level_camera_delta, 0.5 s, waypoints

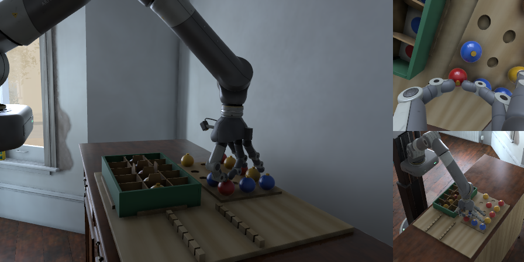R 98 262 766, 0 100 1, 69 0 73, 12, tips 0 -19 158, 30 124 157, 0 17 160, -30 125 157. Base. Camera 1277, 1 17 99, 100 -5 0

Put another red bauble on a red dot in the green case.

R500500500499499500488t500506500i500500500m500493500r500500500 B500500500
